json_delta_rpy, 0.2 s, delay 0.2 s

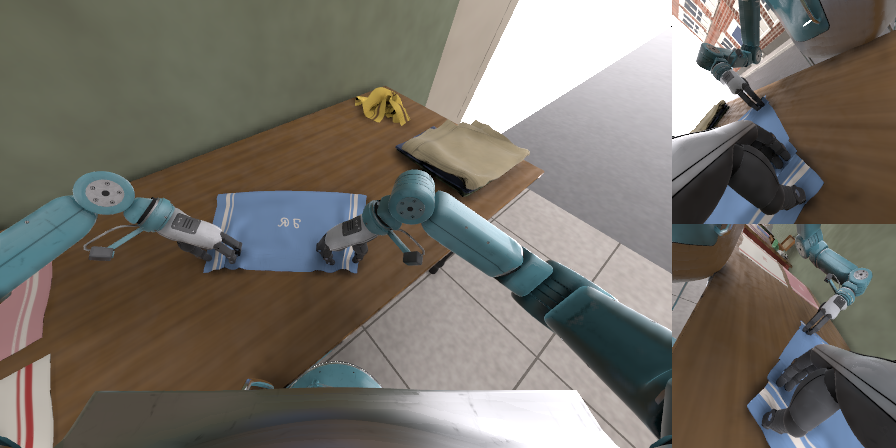R 398 -17 817, 0 0 -100, 2 100 0, 41, tips 15 19 125, 21 72 127, 5 77 127. L 402 267 816, 0 0 -100, 1 100 0, 40, tips 15 -20 125, 21 -76 126, 4 -74 125. Base. Head 0 55. Camera 170 0 1278, 57 0 -82, 0 -100 0

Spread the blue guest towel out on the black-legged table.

{"right": {"position": {"x": 0.0, "y": -2.6, "z": 0.0}, "grip": 0.63, "index": {"index_x": 0.1, "index_y": -4.0, "index_z": 1.4}, "middle": {"middle_x": 0.2, "middle_y": -1.3, "middle_z": 0.9}}, "left": {"position": {"x": 0.9, "y": 2.7, "z": 0.0}, "grip": 0.64, "thumb": {"thumb_x": 0.1, "thumb_y": -1.1, "thumb_z": 0.6}, "index": {"index_x": 0.1, "index_y": 3.3, "index_z": 0.9}}}
